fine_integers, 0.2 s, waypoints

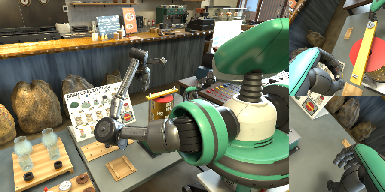R 549 -163 201, -1 -1 -100, 91 43 -1, 40, tips 15 19 125, 21 74 125, 4 74 125, -13 75 122, -27 77 109. L 490 177 389, 1 1 -100, -85 53 0, 16, tips 14 -32 124, 23 -62 125, 6 -63 125, -10 -42 56, -22 -42 51. Base. Camera -316 529 790, 82 -35 -45, -39 -92 1
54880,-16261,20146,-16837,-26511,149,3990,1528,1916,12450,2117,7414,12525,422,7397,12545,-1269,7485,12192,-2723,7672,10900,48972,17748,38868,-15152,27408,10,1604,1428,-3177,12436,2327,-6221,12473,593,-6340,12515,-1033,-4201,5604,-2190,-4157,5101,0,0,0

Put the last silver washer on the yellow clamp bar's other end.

54908,-16269,20122,-16837,-26509,144,3979,1533,1924,12451,2118,7442,12536,423,7443,12551,-1266,7489,12189,-2719,7643,10895,47286,16100,40086,-15740,27132,32,126,1448,-4112,12196,2251,-5956,12394,588,-5731,12298,-1008,-4188,5630,-2134,-4117,5125,1,8,-4
